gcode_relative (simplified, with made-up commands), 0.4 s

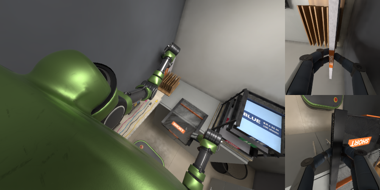R 459 -146 26, 5 41 -91, -13 91 40, 0, tips 0 -5 143, 12 11 143, -12 8 145. L 769 388 253, 37 -8 -93, -3 99 -10, 3, tips 0 9 144, 12 -11 146, -12 -11 146. Base. Camera 86 50 857, 39 38 -84, 70 -72 0

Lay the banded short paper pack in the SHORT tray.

T2 G91 G1 X-9.4 Y-11.4 Z92.9 A-6.6 B-2.0 C1.2 S0.0
